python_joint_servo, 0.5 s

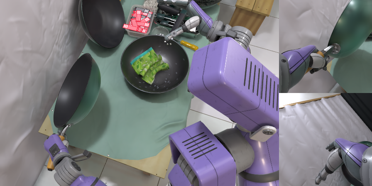R joints 99 -11 -23 130 13 -82 81, 566 102 912, 30 95 -12, 91 -24 33, 96, tips 15 -12 123, 21 106 124, 4 106 125, -13 107 122. L joints 22 41 47 104 64 -52 -1, 503 548 491, 38 -12 -92, -87 -37 -31, 0, tips 38 -77 91, 19 -32 97, 6 -29 72, -8 -30 71. Torso joints 8. Camera 86 409 1561, 40 -19 -90, -42 -91 0
right.servo_j([1.723, -0.192, -0.404, 2.265, 0.232, -1.437, 1.418])
right.gripper.move(0.096)
right.move_thumb(0.015, -0.012, 0.123)
right.move_index(0.021, 0.106, 0.124)
right.move_middle(0.004, 0.106, 0.125)
right.move_ring(-0.013, 0.107, 0.122)
left.servo_j([0.386, 0.715, 0.821, 1.810, 1.124, -0.913, -0.016])
left.gripper.move(0.000)
left.move_thumb(0.038, -0.077, 0.091)
left.move_index(0.019, -0.032, 0.097)
left.move_middle(0.006, -0.029, 0.072)
left.move_ring(-0.008, -0.030, 0.071)
torso.move(0.008)

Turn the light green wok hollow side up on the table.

right.servo_j([1.724, -0.193, -0.403, 2.267, 0.232, -1.439, 1.418])
left.servo_j([0.354, 0.579, 0.799, 1.705, 1.383, -0.549, -0.601])
left.move_thumb(0.037, -0.088, 0.077)
left.move_index(0.018, -0.029, 0.093)
left.move_ring(-0.008, -0.029, 0.071)
